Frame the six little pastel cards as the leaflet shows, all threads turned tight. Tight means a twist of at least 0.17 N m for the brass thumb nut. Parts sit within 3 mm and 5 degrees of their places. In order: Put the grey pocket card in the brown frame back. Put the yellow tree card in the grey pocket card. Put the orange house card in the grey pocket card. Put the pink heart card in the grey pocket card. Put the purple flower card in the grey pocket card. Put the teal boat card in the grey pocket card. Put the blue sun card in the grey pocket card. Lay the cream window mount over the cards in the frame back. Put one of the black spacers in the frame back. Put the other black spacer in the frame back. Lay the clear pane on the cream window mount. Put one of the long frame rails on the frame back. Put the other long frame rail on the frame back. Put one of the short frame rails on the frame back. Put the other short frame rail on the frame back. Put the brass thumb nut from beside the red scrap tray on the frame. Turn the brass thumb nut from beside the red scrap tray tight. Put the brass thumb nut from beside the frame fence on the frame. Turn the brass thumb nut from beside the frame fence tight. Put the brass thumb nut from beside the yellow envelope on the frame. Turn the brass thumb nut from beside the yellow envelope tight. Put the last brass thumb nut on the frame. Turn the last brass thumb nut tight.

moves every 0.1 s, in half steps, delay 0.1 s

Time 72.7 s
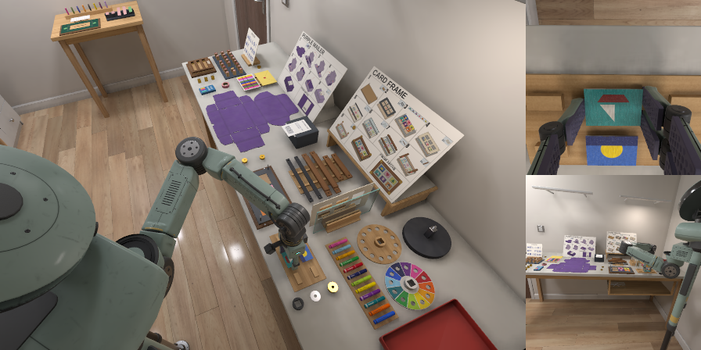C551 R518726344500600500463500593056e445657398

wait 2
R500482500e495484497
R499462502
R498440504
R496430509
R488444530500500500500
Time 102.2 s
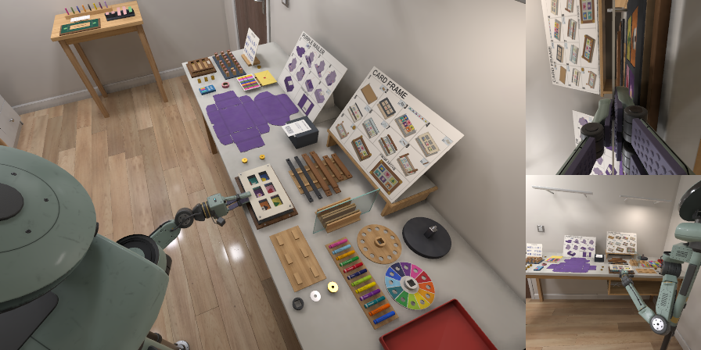C551 R479723405593500537500600500001e358742322

R497504496
R502504496
R504504497
R503506499
R499502502
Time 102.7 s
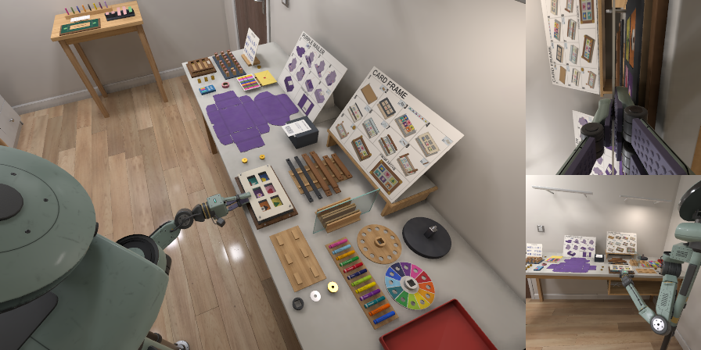C551 R479724405593500538500600500001e358742321

R497502501499500502500
R499502502498500504500
R500502500497500505500
R500502500497500505500
R500500500500500504500
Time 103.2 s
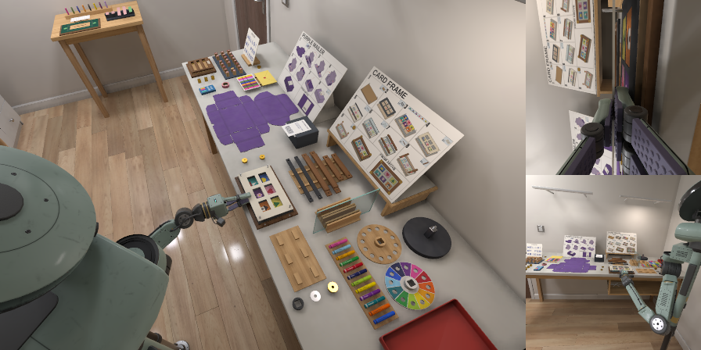C551 R479724405593503538497600499001e357741322

hold
R500500500500500500500
hold
R500502500500500500510
R500500500
R500498500
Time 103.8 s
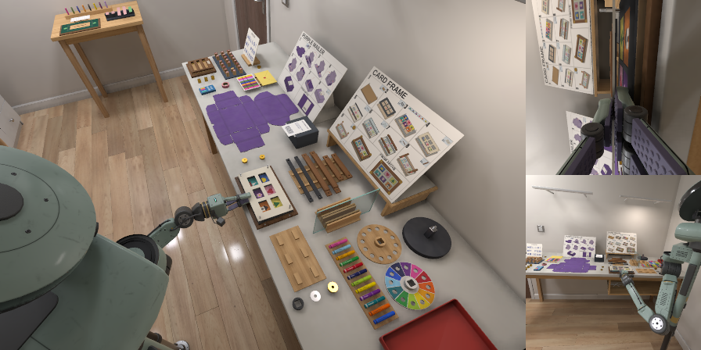C551 R479725405593505538495600498002e356740323

hold
hold
R496504498500500500493
R491502496
R485502495
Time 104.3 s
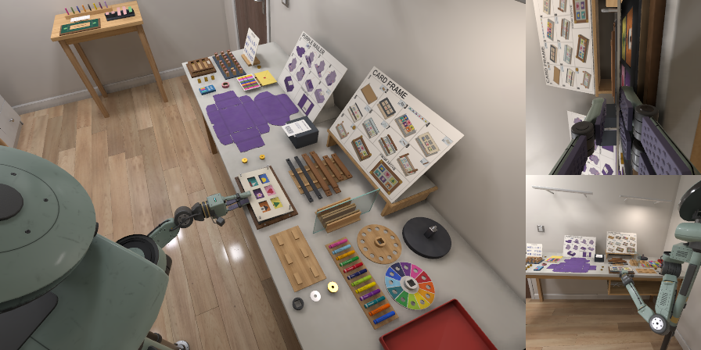C551 R479724405593504538496600499015e356740323

R483500494
R483500494
R486498493
R491498496
hold
